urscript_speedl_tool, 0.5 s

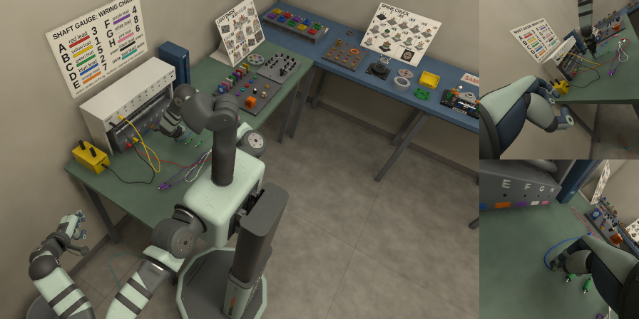R -222 1213 1070, -16 99 5, 34 0 94, 0, tips 7 36 105, 15 38 104, 5 37 56, -8 34 49. L -433 1005 474, 18 91 37, 21 33 -92, 14, tips 14 -21 90, 14 -58 92, 5 -37 62, -8 -34 56. Base. Camera 2106, 7 79 62, 100 -8 0

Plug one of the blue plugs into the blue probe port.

speedl(in_tool([0.007, -0.003, -0.025, 0.00, 0.00, -0.01]), a=5) # right
rq_move(255) # right
set_thumb([-0.002, -0.028, 0.008]) # right
set_index([-0.007, 0.028, 0.010]) # right
set_middle([0.000, 0.000, 0.012]) # right
set_ring([0.000, -0.001, 0.011]) # right
speedl(in_tool([0.000, 0.000, 0.000, 0.00, 0.00, 0.00]), a=5) # left
rq_move(213) # left
set_thumb([0.000, 0.000, 0.000]) # left
set_index([0.000, 0.000, 0.000]) # left
set_middle([0.000, 0.000, 0.000]) # left
set_ring([0.000, 0.000, 0.000]) # left
set_base([0.000, 0.000, 0.000])
